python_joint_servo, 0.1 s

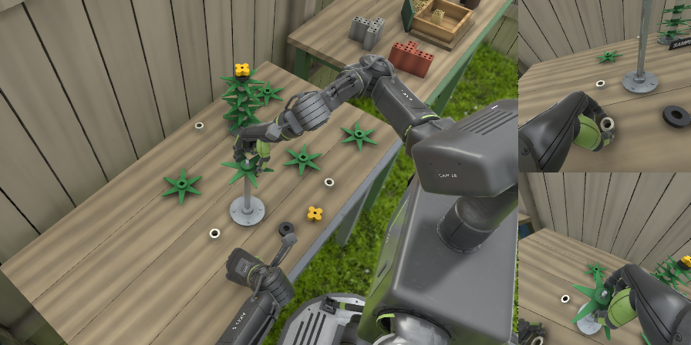R joints 79 51 -67 130 58 -87 96, 449 -127 970, 7 36 -93, 97 -25 -3, 28, tips 16 17 124, 15 74 125, 6 45 62, -10 43 56, -22 41 51. L joints 74 38 -109 130 18 -63 116, 370 16 777, -4 -40 -92, -100 9 0, 11, tips 15 -29 124, 15 -66 125, 6 -45 63, -10 -43 56, -22 -41 51. Torso joints 346. Base. Camera 199 407 1730, 23 -56 -80, -91 -41 2
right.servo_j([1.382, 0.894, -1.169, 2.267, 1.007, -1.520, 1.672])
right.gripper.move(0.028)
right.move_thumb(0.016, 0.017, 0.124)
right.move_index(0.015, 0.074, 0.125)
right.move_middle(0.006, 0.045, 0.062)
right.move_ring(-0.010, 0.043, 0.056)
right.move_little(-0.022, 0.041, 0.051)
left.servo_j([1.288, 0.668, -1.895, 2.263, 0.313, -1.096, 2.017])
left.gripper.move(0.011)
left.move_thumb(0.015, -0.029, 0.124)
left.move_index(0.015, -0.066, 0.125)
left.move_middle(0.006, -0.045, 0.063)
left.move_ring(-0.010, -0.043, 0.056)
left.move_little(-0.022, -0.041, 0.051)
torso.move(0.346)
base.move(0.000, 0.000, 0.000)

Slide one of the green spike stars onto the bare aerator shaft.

right.servo_j([1.280, 0.908, -1.219, 2.280, 0.880, -1.454, 1.691])
right.gripper.move(0.012)
right.move_thumb(0.016, 0.027, 0.123)
right.move_index(0.016, 0.064, 0.124)
right.move_ring(-0.011, 0.043, 0.055)
left.gripper.move(0.000)
left.move_thumb(0.015, -0.038, 0.122)
left.move_index(0.016, -0.057, 0.123)
left.move_little(-0.021, -0.041, 0.051)
